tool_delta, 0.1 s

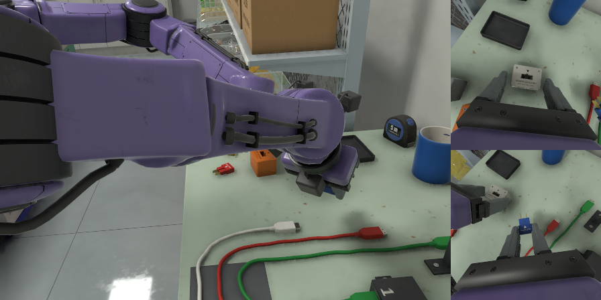R 153 352 487, 34 80 49, 81 1 -58, 27. L 154 393 634, 59 79 18, 29 0 -96, 76. Camera 439, -3 49 87, 100 6 0

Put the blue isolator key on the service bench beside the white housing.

R513493517500500500473 L505488441500500500500
